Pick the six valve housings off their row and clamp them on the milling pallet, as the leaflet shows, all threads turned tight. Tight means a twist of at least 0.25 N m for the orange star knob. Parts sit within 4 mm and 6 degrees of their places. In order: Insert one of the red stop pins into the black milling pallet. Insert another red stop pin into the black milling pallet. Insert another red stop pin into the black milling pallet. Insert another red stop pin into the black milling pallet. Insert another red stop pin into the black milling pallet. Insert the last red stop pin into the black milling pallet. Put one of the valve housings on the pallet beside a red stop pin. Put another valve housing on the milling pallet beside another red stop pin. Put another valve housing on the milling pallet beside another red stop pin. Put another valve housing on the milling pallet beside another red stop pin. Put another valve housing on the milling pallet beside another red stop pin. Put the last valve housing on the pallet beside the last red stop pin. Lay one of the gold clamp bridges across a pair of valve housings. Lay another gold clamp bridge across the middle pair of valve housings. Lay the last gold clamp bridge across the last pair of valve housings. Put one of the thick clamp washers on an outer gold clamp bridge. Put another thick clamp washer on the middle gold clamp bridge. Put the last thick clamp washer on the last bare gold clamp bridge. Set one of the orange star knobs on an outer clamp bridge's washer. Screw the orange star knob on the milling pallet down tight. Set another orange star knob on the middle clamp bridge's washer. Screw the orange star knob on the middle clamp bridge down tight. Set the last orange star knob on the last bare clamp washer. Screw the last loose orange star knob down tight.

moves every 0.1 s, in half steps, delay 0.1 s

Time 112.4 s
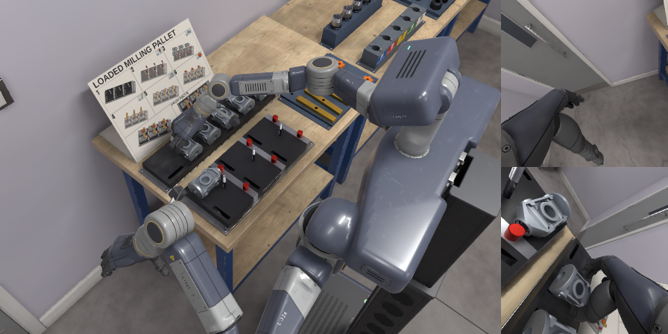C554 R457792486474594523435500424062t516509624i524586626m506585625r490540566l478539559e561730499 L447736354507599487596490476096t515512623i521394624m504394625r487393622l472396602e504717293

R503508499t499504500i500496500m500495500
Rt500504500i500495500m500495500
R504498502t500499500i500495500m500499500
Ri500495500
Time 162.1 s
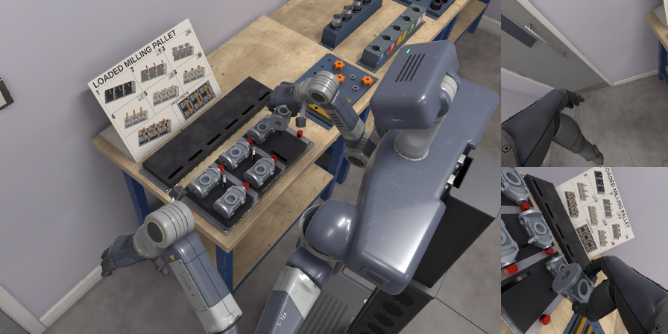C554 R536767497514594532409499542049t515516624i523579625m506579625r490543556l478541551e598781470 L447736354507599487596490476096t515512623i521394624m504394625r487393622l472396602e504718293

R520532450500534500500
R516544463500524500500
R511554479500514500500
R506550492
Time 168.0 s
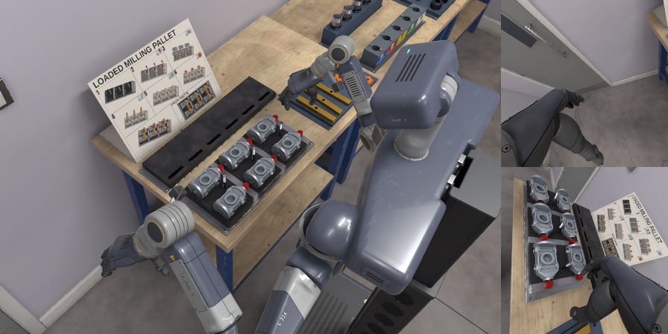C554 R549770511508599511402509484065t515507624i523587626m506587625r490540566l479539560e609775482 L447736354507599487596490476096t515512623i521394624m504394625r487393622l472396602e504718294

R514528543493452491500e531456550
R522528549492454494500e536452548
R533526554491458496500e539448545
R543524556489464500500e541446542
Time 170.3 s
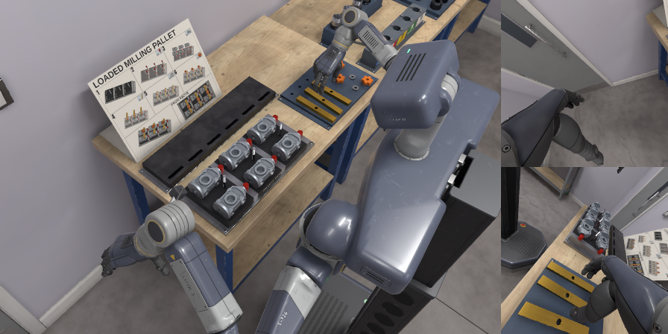C554 R577782545500600500430500429065t515507624i523587626m506587625r490540566l479539560e634741504 L447736354507599487596490476096t515512623i521394624m504394625r487393622l472396602e504718294

R503520499t500511500i500490500m500489500
R501528498499502502500i500491500m500495500
R500532500t500503500m500496500
R500534500t500501499i500497499m500497499
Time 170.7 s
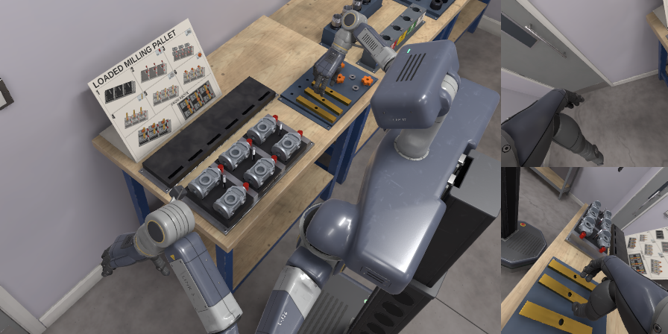C554 R577786545500600500430500429047t515516625i523578626m506578626r490540566l479539560e633743504 L447736354507599487596490476096t515512623i521394624m504394625r487393622l472396602e504718294

R501532498t501512498i500492498m500491498r500500498l500500498
R501526498t500503500i500498500m500498500r500500499l500500499
R501518498t500498501i500502501m500502501r500500501l500500501
Ri500504501r500500501l500500501
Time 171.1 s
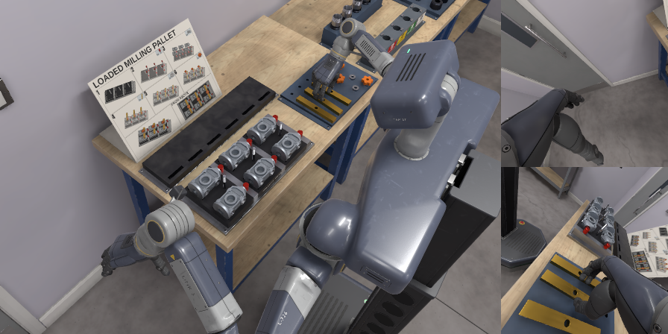C554 R577793545500600500429500429033t516523623i523571625m506572624r490540565l479539559e632746503 L447736354507599487596490476096t515512623i521394624m504394625r487393622l472396602e504718294

hold
Rt500499500
hold
R503500499t500506500i500495500m500495500
R503508499i500494500
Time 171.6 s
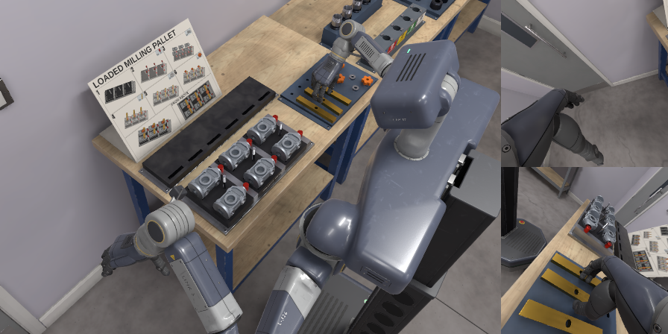C554 R577794545500600500429500429042t515518625i523575626m506575626r490540566l479539560e632747502 L447736354507599487596490476096t515512623i521394624m504394625r487393622l472396602e504718294

R503516499t500506500i500494500m500494500
R503522499t500505500i500494500m500494500
R500524500t500504500i500494500m500494500
R500520500t500505500i500494500m500494500
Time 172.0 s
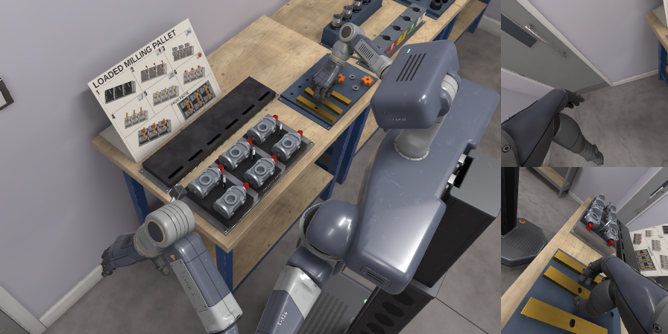C554 R577798545500600500429500429027t515526625i523567626m506567626r490540566l479539560e632748502 L447736354507599487596490476096t515512623i521394624m504394625r487393622l472396602e504718294

R503512499t500505500i500494500m500494500
R503506499t500505500i500498500m500494500
R503502499t500505499i500496499m500497499
Rt501517495i499490497m499492496r500500498l500501498
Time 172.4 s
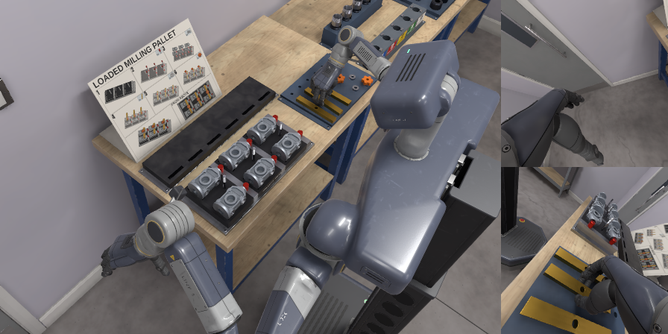C554 R577800545500600500430500429019t515529625i524563626m506563626r490540566l479539560e631749502 L447736354507599487596490476096t515512623i521394624m504394625r487393622l472396602e504718294

Rt503528489i498485494m499487493r500500497l501500497
Rt503530487i497484494m499485493r500500497l501500497
Rt504531487i497482494m499484493r500500497l501501497
Rr500500497l501500498
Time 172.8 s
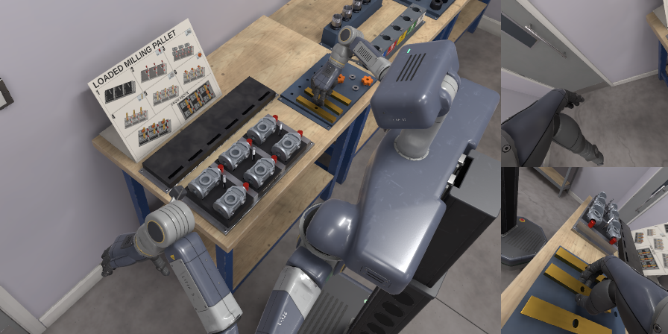C554 R577800545500600500429500429016t515531624i524562626m506562625r490540563l479539557e631749502 L447736354507599487596490476096t515512623i521394624m504394625r487393622l472396602e504718294

Rm500484493r500500497l500500498
R501498498r500500497l500500498
R501486498e505490504
R497470492m499485493r500501497l500501498
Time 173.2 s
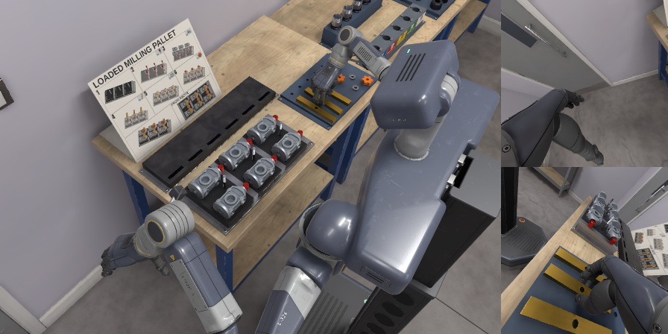C554 R577800545500600500429500429016t515530625i524561626m507561626r490540559l479540554e631749502 L447736354507599487596490476096t515512623i521394624m504394625r487393622l472396602e504718294

R481454474502498501500
R463446454
R448448438r499501499l500501499
R440454428e498510495
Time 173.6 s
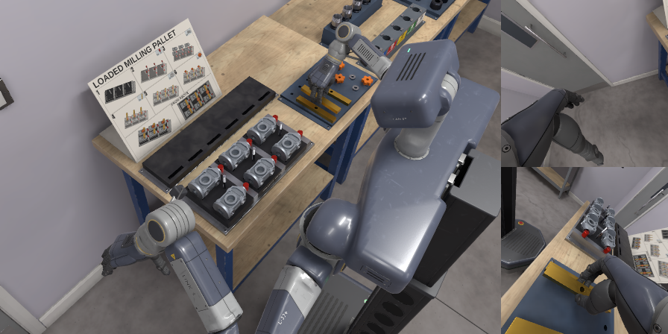C554 R571791538500600500430500429016t515530625i525561626m507562626r490541557l479541552e633748501 L447736354507599487596490476096t515512623i521394624m504394625r487393622l472396602e504718293

R437458425500498500500e492508499
R437458425r500501499e486506503
R437458425497498501500e480504506
R437458425e474502509
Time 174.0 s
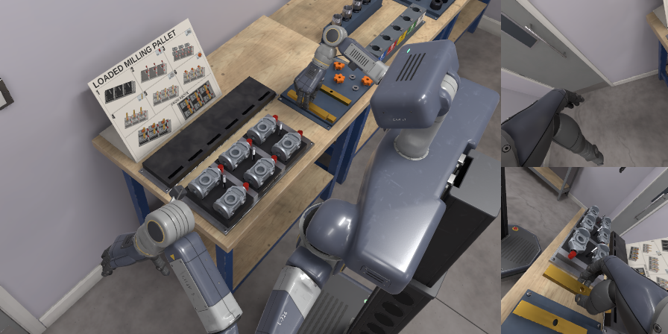C554 R557782522500600501431501428016t515530625i525561626m507562626r490542556l478541551e632750500 L447736354507599487596490476096t515512623i521394624m504394625r487393622l472396602e504718293

R439460425499498502500e471500511
R437464425e466498514
R436472422500498500500e459498515
R434478421e452498514
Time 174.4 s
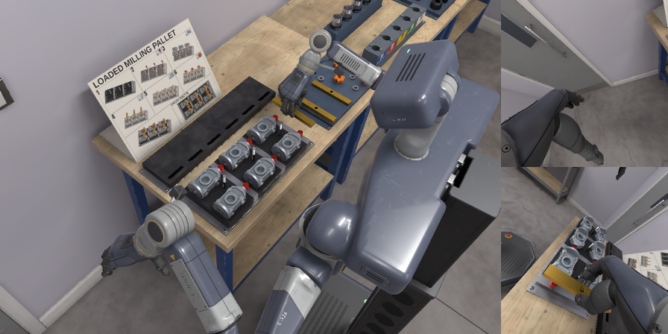C554 R542775506500600500432500427016t515530625i525561626m507562626r490542556l478541551e626750503 L447736354507599487596490476096t515512623i521394624m504394625r487393622l472396602e504718293

R434484421e449500513
R434488421499498502500e445500511
R434492421e440498509
R434496421499498502500e434496506
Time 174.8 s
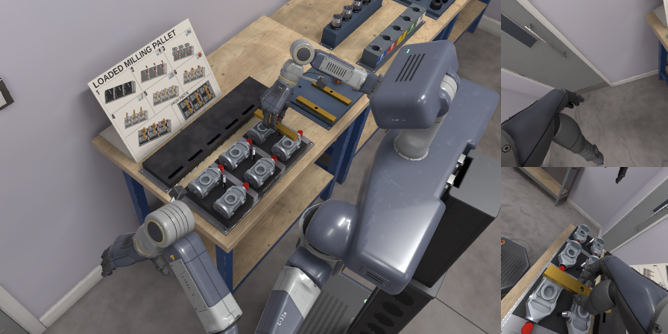C554 R527772489500600500433500426016t515530625i525561626m507562626r490542556l478541551e614750506 L447736354507599487596490476096t515512623i521394624m504394625r487393622l472396602e504718293

R434496421e430494505
R434496421500498500500e425492502
R434496421e423490497
R435496419499498502500e421488492
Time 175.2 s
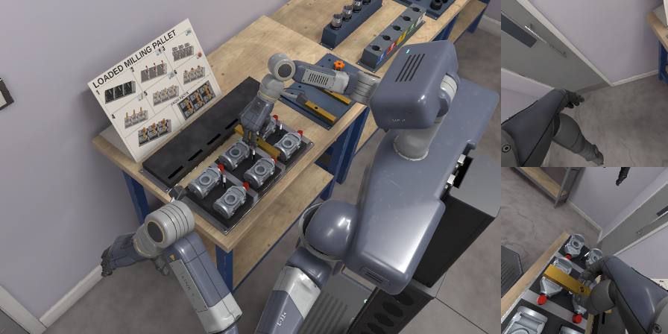C554 R512772472501600500434501425016t515530625i525561626m507562626r490542556l478541551e599749507 L447736354507599487596490476096t515512623i521394624m504394625r487393622l472396602e504718293

R434494421e420486487
R436494422501498503500e418484482
R440496428e424484478
R446498438t505532487i496483493e434486476
